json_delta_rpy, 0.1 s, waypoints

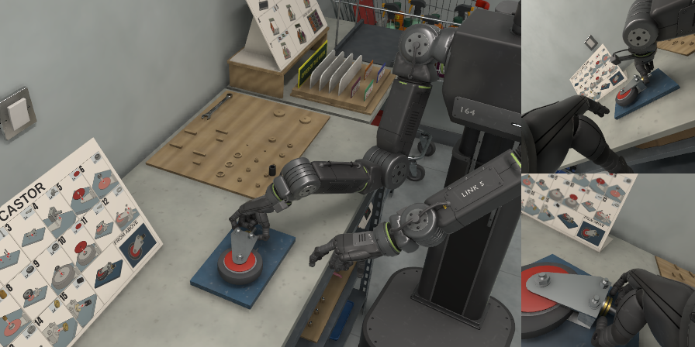R 549 -393 33, 32 4 -95, 11 -99 -1, 24, tips 13 14 91, 13 64 92, 5 37 62, -9 33 55, -18 33 50. L 590 -148 116, 13 -26 -96, -43 85 -29, 81, tips 13 10 103, 20 -86 105, 5 -90 106, -8 -34 55, -18 -33 50. Base. Camera 1311 148 938, -66 -44 -61, -55 83 0

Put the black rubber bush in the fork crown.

{"right": {"position": {"x": -3.7, "y": -3.4, "z": 12.7}, "rotation": {"roll": -0.1, "pitch": -0.1, "yaw": -0.1}, "thumb": {"thumb_x": -0.8, "thumb_y": -0.5, "thumb_z": 0.0}, "index": {"index_x": -0.3, "index_y": -0.3, "index_z": 0.0}, "middle": {"middle_x": 0.0, "middle_y": 0.0, "middle_z": 0.1}, "little": {"little_x": 0.2, "little_y": 0.0, "little_z": 0.1}}, "left": {"position": {"x": -0.2, "y": -0.1, "z": -0.1}, "thumb": {"thumb_x": 0.0, "thumb_y": 0.2, "thumb_z": 0.2}, "index": {"index_x": 0.3, "index_y": -2.7, "index_z": -0.9}, "middle": {"middle_x": 0.0, "middle_y": -0.1, "middle_z": 0.0}, "ring": {"ring_x": 0.0, "ring_y": 0.0, "ring_z": 0.1}, "little": {"little_x": 0.1, "little_y": 0.0, "little_z": -0.6}}, "base": {"forward": -0.1, "left": 0.0, "turn_left": 0.0}}
